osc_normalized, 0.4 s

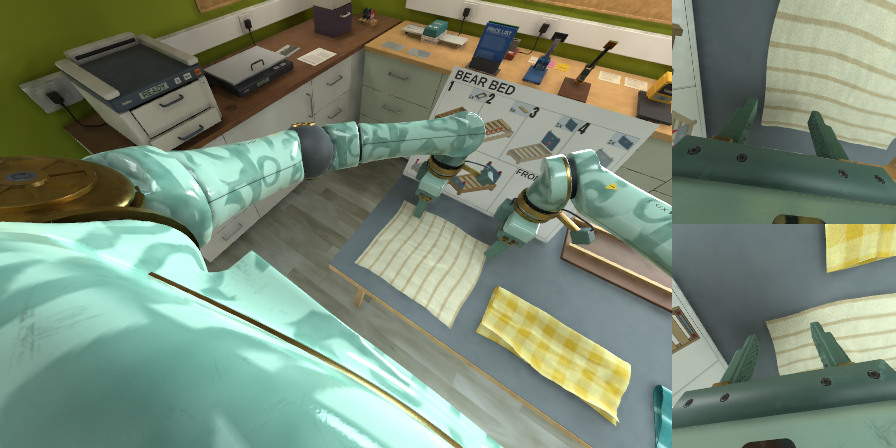R 544 -88 59, 0 -1 -100, -100 2 0, 65. L 546 95 58, -1 0 -100, -100 0 1, 65. Base. Head 37 56. Camera 97 46 545, 44 34 -83, 60 -80 0

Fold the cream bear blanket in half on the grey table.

[-0.001, 0.002, 0.001, 0.000, 0.000, 0.000, -0.19, 0.000, 0.000, 0.000, 0.000, 0.000, 0.000, -0.19, 0.000, 0.138, 0.000, 0.000, 0.000]
